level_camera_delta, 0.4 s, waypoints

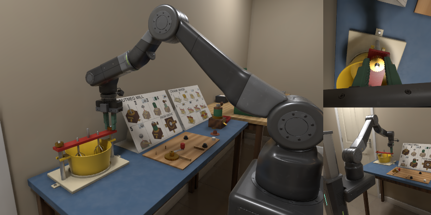R -232 272 850, 0 100 0, 94 0 -34, 25. Base. Camera 434, 0 21 98, 100 0 0

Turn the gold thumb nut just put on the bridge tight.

R502501501500613500475 B500500500
